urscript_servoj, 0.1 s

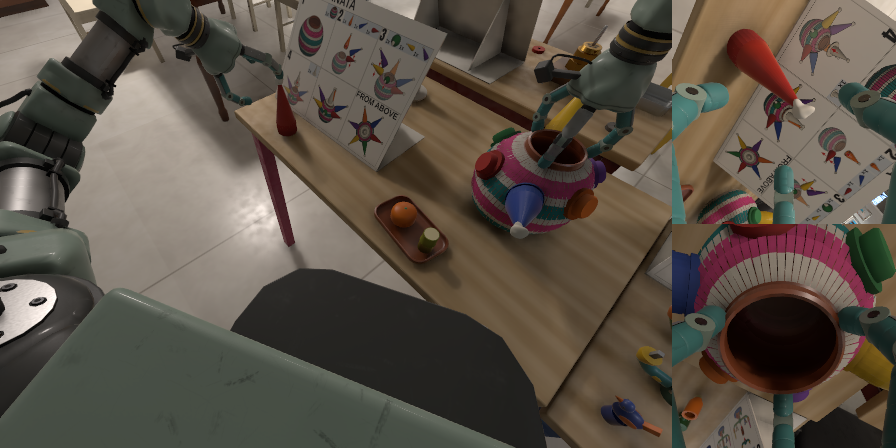R joints 114 27 -116 72 -96 100 -147, 593 -205 176, 0 0 -100, 91 -42 0, 89, tips 0 -55 146, 45 25 147, -45 25 147. L joints 61 60 -37 92 -131 92 31, 614 399 170, 59 -25 -77, 70 64 32, 91, tips 0 53 147, 46 -27 146, -46 -27 147. Torso joints 247. Base. Head 20 56. Camera 93 26 510, 52 19 -83, 34 -94 0
servoj([1.9826, 0.4691, -2.0258, 1.2583, -1.6827, 1.7486, -2.5695]) # right
rq_move(95) # right
set_thumb([0.000, -0.055, 0.146]) # right
set_index([0.045, 0.025, 0.147]) # right
set_middle([-0.045, 0.025, 0.147]) # right
servoj([1.0665, 1.0434, -0.6498, 1.5997, -2.2937, 1.6059, 0.5391]) # left
rq_move(93) # left
set_thumb([0.000, 0.053, 0.147]) # left
set_index([0.046, -0.027, 0.146]) # left
set_middle([-0.046, -0.027, 0.147]) # left
set_torso([0.247])
set_base([0.000, 0.000, 0.0000])
set_head([0.3498, 0.9747])

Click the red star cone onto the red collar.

servoj([1.9826, 0.4683, -2.0261, 1.2584, -1.6823, 1.7484, -2.5779]) # right
rq_move(121) # right
set_thumb([-0.001, -0.040, 0.145]) # right
set_index([0.029, 0.012, 0.144]) # right
set_middle([-0.025, 0.015, 0.144]) # right
servoj([1.0544, 1.0382, -0.6472, 1.5970, -2.2965, 1.5948, 0.5407]) # left
rq_move(95) # left
set_thumb([0.000, 0.051, 0.147]) # left
set_index([0.044, -0.026, 0.146]) # left
set_middle([-0.045, -0.026, 0.147]) # left
set_base([0.000, 0.000, 0.0003])
